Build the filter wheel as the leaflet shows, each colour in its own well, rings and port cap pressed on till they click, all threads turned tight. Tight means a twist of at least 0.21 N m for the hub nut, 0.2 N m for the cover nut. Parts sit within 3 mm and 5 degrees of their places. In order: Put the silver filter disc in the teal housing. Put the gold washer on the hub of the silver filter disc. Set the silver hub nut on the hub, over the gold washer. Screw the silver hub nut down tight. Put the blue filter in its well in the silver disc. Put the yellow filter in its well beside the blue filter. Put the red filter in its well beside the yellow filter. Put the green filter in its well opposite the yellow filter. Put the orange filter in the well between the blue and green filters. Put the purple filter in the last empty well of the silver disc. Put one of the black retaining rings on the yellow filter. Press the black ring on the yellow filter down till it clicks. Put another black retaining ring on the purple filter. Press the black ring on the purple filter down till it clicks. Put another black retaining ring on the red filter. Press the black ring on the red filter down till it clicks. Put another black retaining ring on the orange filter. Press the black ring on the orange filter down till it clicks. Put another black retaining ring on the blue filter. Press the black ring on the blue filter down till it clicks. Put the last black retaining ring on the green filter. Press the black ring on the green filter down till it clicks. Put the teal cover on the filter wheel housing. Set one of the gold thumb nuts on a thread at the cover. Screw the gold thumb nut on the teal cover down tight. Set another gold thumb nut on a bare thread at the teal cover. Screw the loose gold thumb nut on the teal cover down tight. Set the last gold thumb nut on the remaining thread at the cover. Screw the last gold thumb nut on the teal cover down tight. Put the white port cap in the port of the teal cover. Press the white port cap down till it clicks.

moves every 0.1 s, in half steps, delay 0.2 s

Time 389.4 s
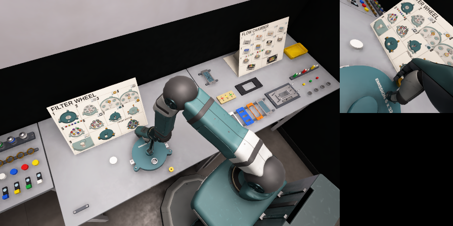C561 R483762356500600500421500561021t515521624i517570625m506544574e516622335

R537500531500512500500i498499500
R543500508i498495500
R539500479i499494500
R516500467500498500500i500496500
R493502464500492500500
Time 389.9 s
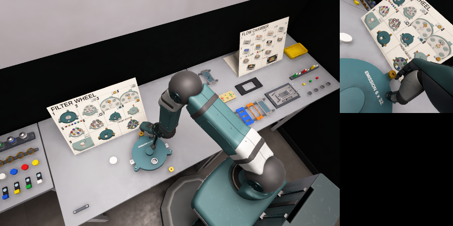C561 R492762358500600500424500566023t515521624i514575626m506543574e519621339

R478502468500490500500i501498500
R466502476499490498500
R459502498
R463500520500498500500i501503500
R484498531500504500500i500503500
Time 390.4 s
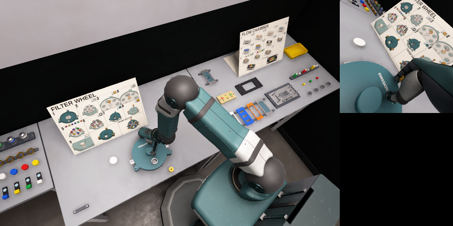C561 R486762353500600500420500560021t515521624i515570625m506543574e516622335

R509500535500508500500
R526500535500510500500i498504500
R536500529500510500500
R542500504i499494499
R537500480i500493499
